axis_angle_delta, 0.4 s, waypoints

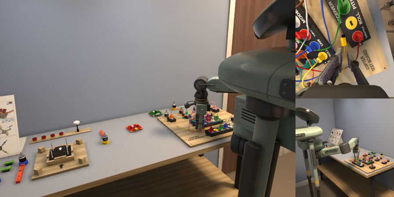R 642 -106 35, 0 0 -100, -86 51 0, 14. Base. Camera -170 516 539, 88 -35 -31, -39 -92 -5

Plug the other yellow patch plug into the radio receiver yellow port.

position: -0.1 0.0 -0.3; rotation: -0.40 -0.87 -0.29 0.1; gripper: 0.0
base: 0.0 0.0 0.0
